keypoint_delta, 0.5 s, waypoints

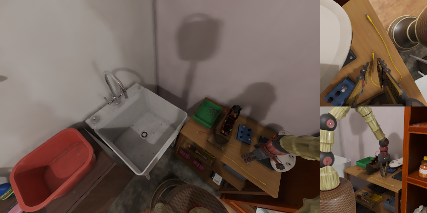R 565 798 168, 0 100 0, -93 0 -36, 22. Base. Head 39 54. Camera 842, 0 81 59, 100 0 0

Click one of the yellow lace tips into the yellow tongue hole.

R502499497500500499500500499 B500500500 E500500
